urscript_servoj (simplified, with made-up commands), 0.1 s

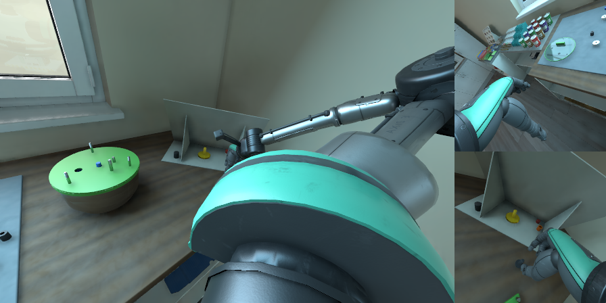R joints 54 144 -84 134 44 -31 109, 242 -588 82, 18 3 -98, 34 -94 4, 20, tips 15 22 125, 15 71 126, 6 44 74, -10 40 66, -21 39 59. L joints 13 53 37 135 48 -116 37, 388 428 213, -1 -1 -100, -86 -51 1, 96, tips 15 12 123, 21 -106 124, 4 -106 125, -13 -107 122, -28 -104 102. Torso joints 186. Base. Head -69 28. Camera 121 -85 472, 22 -82 -53, -91 -36 18
right: servoj([0.9465, 2.5111, -1.4591, 2.3393, 0.7684, -0.5445, 1.8965])
right: rq_move(201)
right: set_thumb([0.015, 0.022, 0.125])
right: set_index([0.015, 0.071, 0.126])
right: set_middle([0.006, 0.044, 0.074])
right: set_ring([-0.010, 0.040, 0.066])
right: set_little([-0.021, 0.039, 0.059])
left: servoj([0.2296, 0.9194, 0.6392, 2.3487, 0.8388, -2.0209, 0.6412])
left: rq_move(0)
left: set_thumb([0.015, 0.012, 0.123])
left: set_index([0.021, -0.106, 0.124])
left: set_middle([0.004, -0.106, 0.125])
left: set_ring([-0.013, -0.107, 0.122])
left: set_little([-0.028, -0.104, 0.102])
set_torso([0.186])
set_base([0.000, 0.000, 0.0000])
set_head([-1.2035, 0.4924])

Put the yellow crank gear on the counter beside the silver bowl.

right: servoj([0.9013, 2.4957, -1.4014, 2.3243, 0.8153, -0.5386, 1.8539])
right: rq_move(210)
right: set_thumb([0.015, 0.024, 0.125])
right: set_index([0.015, 0.068, 0.125])
right: set_middle([0.006, 0.043, 0.074])
right: set_ring([-0.010, 0.040, 0.065])
right: set_little([-0.022, 0.039, 0.059])
left: servoj([0.2284, 0.9194, 0.6360, 2.3470, 0.8369, -2.0188, 0.6416])
set_base([0.000, 0.000, 0.0001])
set_head([-1.2017, 0.4923])
